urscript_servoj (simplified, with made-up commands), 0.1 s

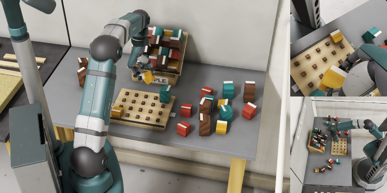R joints -59 36 76 80 -104, 358 430 163, 50 -30 -81, -82 13 -55, 21, tips 15 22 124, 16 71 125, 6 45 63. Torso joints 590. Base. Camera 52 -913 1270, 16 73 -66, 97 -25 -4
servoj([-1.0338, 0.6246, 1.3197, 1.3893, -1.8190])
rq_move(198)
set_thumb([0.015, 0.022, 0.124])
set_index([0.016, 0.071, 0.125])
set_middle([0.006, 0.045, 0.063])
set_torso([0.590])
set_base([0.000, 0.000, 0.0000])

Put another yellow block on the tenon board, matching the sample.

servoj([-1.0850, 0.6796, 1.2865, 1.5042, -2.1176])
rq_move(238)
set_thumb([0.016, 0.038, 0.120])
set_index([0.017, 0.056, 0.121])
set_middle([0.007, 0.045, 0.063])
